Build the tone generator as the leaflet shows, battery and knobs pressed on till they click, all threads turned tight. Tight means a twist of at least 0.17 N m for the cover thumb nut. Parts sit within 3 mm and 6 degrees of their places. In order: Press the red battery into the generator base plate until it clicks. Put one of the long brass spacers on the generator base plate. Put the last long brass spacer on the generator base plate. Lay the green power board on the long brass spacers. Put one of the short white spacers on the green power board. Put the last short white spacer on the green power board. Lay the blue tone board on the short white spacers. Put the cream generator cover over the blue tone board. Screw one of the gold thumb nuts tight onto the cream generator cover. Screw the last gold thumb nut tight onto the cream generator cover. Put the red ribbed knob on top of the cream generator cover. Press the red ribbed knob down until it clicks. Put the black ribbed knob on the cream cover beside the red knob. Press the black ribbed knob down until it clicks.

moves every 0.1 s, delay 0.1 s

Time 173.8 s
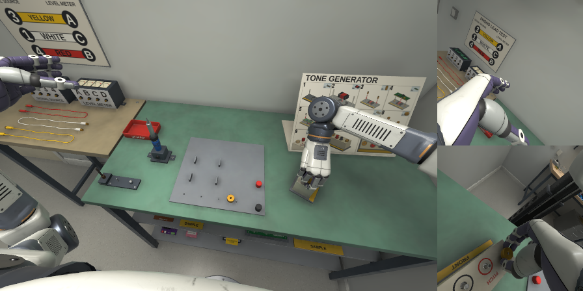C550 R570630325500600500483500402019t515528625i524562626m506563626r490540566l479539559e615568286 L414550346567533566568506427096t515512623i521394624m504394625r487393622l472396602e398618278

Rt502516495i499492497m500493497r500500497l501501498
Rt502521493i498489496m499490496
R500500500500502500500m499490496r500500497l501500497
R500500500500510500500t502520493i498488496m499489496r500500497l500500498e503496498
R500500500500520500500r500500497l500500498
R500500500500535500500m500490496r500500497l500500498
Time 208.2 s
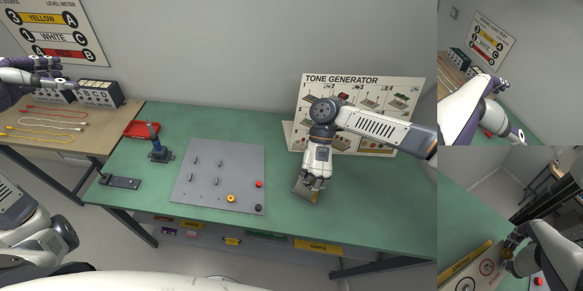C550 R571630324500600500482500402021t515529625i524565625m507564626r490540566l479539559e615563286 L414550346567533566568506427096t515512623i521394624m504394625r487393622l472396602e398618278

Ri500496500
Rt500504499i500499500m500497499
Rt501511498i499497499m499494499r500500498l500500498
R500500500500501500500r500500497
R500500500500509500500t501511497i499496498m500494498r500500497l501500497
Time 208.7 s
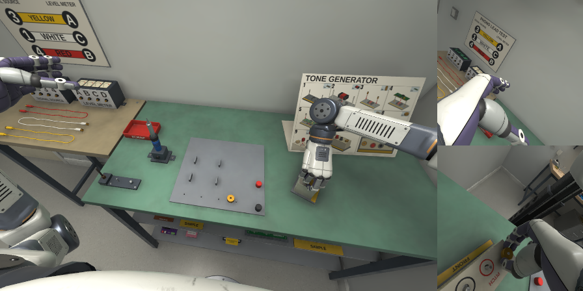C550 R571630324500600500482500402018t515530624i524563625m506564625r490540565l479539558e615563286 L414550346567533566568506427096t515512623i521394624m504394625r487393622l472396602e398618278

R499500500500519500500t501513496i499494498m500493497r500500497
R500500500500532500500m500492497r500500497l501501498e513501485
R500500500500544500500r500500497l500500498
R500500500501550500500t500513496r500500497l500500498
R500500500501551501500l500500498e524498465
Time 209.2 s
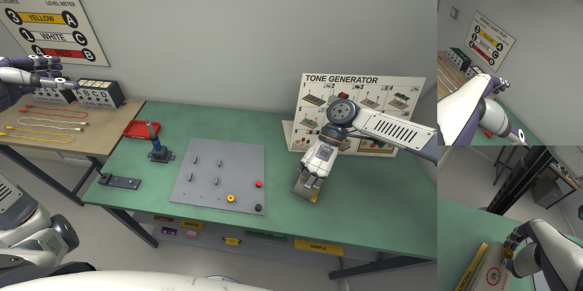C550 R571630324501600499435500424017t516531624i524562625m506564625r490540560l479540555e620563280 L414550346567533566568506427096t515512623i521394624m504394625r487393622l472396602e398618278

R500500501501550501500t500514496i499493498r500501497l500501498
R500500501500551500500t500515495m499491496l500501498
R500500501500551500500t501517494i499492497m499490495
R500500502501550500500t501519493i498491497m499489495r500501499l500501499e516492462
R500500502501548500500
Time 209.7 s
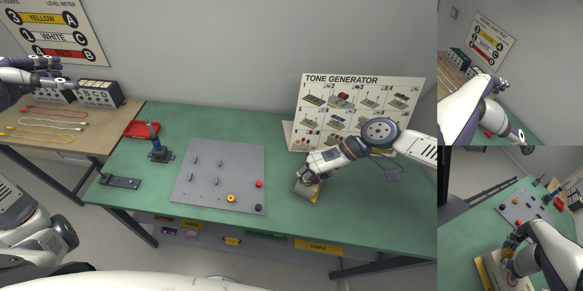C550 R571630324500600499400500505016t516531624i524562625m506564625r490541557l478541552e632562260 L414550346567533566568506427096t515512623i521394624m504394625r487393622l472396602e398618278

R501500502501545500500t500518494r499501499l500501499
R501500502501541500500r499501499
R501500502501537500500
R501500502500535500500
R502500503501527500500
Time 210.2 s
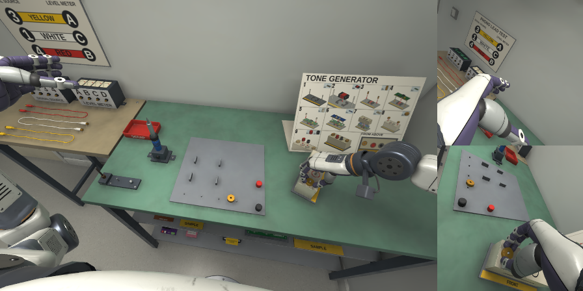C550 R571630324499600500430500572016t516531624i523562625m506563625r490542556l478542551e636559246 L414550346567533566568506427096t515512623i521394624m504394625r487393622l472396602e398618278

R502500502501514499500
hold
Rt499518494r500501500
hold
Rt499514495i499494498m500492497
R502499502t500505499i500498499m500497499
R502498502t500499500i500501500m500501500r500499500
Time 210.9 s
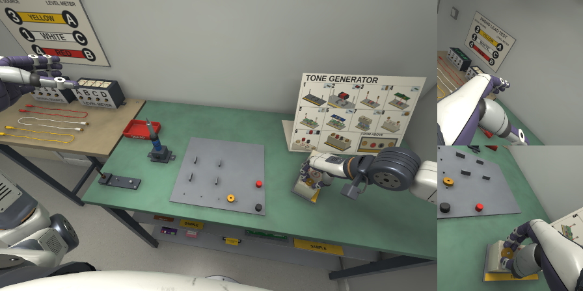C550 R571630324499600500445500583017t516531624i523562625m506563625r490543556l478542551e637559244 L414550346567533566568506427096t515512623i521394624m504394625r487393622l472396602e398618278

Rt500497500i500503500m500503500
R502499502500498499500t500496500i500505500m500505500
R501500501500490499500t499494500i500507500m500506500r500499504l500498504
R500501500500481500500i500505500l500499503
R500501500500472500500t499497500r500499507l501498506
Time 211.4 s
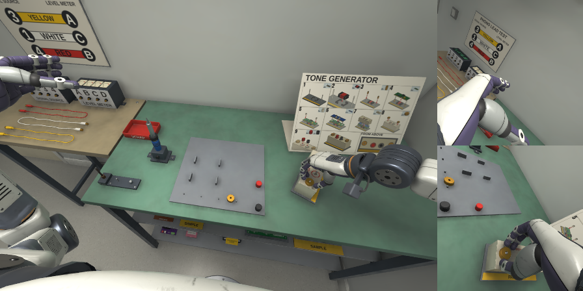C550 R571629325500600500440500580028t516526624i524568625m506568625r490541557l478541552e637559245 L414550346567533566568506427096t515512623i521394624m504394625r487393622l472396602e398618278

R500501500500466500500l501500503
R500500501500462500500r500500504l500500503
R500500500500456500500m501500500r500500502l500500502
R500500500500451500500r500500502
R499500500500449500500
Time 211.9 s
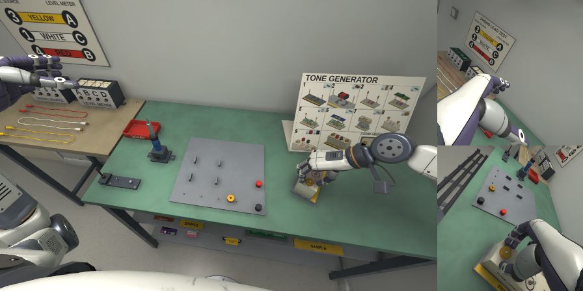C550 R571630325500600500405500531033t515523624i524571625m506570625r490540565l478540558e635560252 L414550346567533566568506427096t515512623i521394624m504394625r487393622l472396602e398618278

R499500500500448500500l501500501
R499500500499448500500
R500500500499449499500e477502541
R500500501500449499500
R501501500500448499500l500499501e476497535
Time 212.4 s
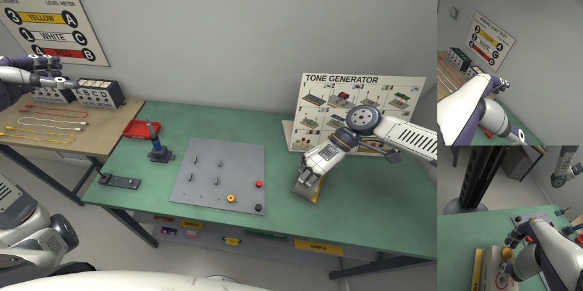C550 R571630324499600500418499443033t515523624i524571625m507570625r490540566l479540559e625564272 L414550346567533566569506427096t515512623i521394624m504394625r487393622l472396602e398618278

R500501500500449499500
R500501501500455499500
R500503501500473499500
R501504500
R501503499500499500500
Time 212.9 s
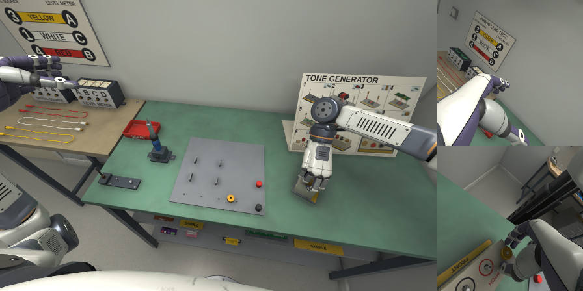C550 R571630325500600500481500402033t515523624i524571625m507570625r490540566l479539560e616564286 L414550346567533566568506427096t515512623i521394624m504394625r487393622l472396602e398618278

hold
R501503500500500500500
Rt500501500
Rt500502500m500498500
R500501500t500504500i500497500m500496500
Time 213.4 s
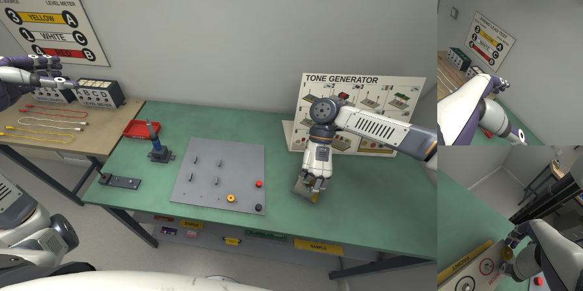C550 R571630325500600500483500401033t515522624i524571625m507570625r490540566l479539560e615564286 L414550346567533566568506427096t515512623i521394624m504394625r487393622l472396602e398618278

R499500500m500496500
R499499500t500504500m500496500
Rt500504500i500497500m500496500
Rt500504500m500496500
Rt500504500i500497500m499500500
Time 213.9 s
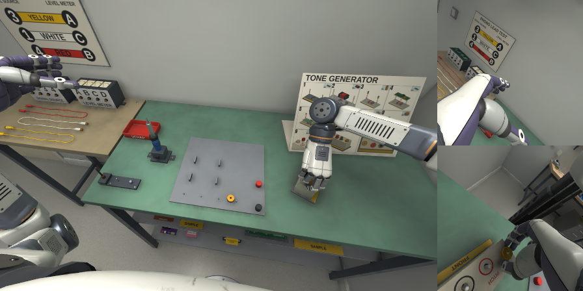C550 R571630325500600500483500402024t515527624i524567625m507565625r490540566l479539560e615564286 L414550346567533566568506427096t515512623i521394624m504394625r487393622l472396602e398618278

Rt500501500i500497501
Rt500499500i500497501m500501500
Ri500496500
Rt501506499m500497499l500500499
R500502500t501514497i499494498m500494498r500500497l501500498
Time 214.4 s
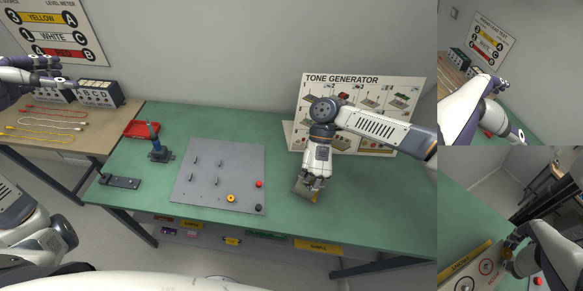C550 R571630325500600500482500402021t515528624i524563626m506565625r490540566l479539560e615564286 L414550346567533566568506427096t515512623i521394624m504394625r487393622l472396602e398618278

R500503500t501512497l501500497
R500503500500507500500t501512497i499494498m500495498r500500497
R500503500500517500500t501514495i499492497m500494497r500500497l501500497e505499495
R500503500500531500500t502517494i499491497m499492497r500500497
R500502500500544500500t503519494i498491497m499491497r500500497l500500498
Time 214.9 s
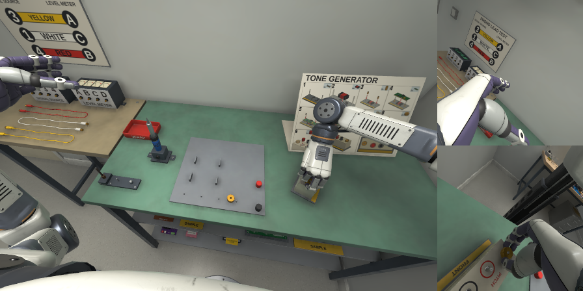C550 R571630325500600500467500406017t514531624i524562625m506563624r490540562l479539556e616564285 L414550346567533566568506427096t515512623i521394624m504394625r487393622l472396602e398618278

R500502500500551500500t504521493i497490497m499490497r500500497l500500498
R500502500500554501500t504523492i497489496m500490496l500501498e526499462
R500502500500554501500r500501498l500501498
R500502501500555500500r500501498
R501502501500555500500t505523492l500501499
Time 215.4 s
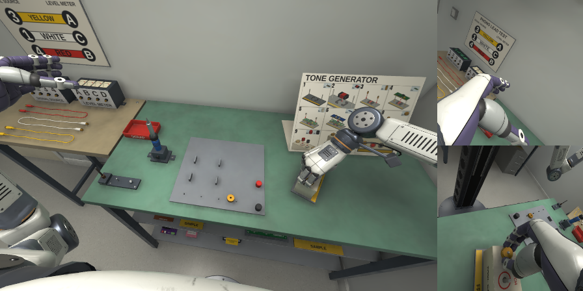C550 R571630325500600500405500468016t513532624i524562625m506563625r490540558l479540553e627564269 L414550346567533566568507427096t515512623i521394624m504394625r487393622l472396602e398618279

R501502501501555500500e518490457
R501502501501551501500r499501499l500501499
R501502502501544501500
R501502502500540500500
R501502502500532500500i498488496r500502499l500501499
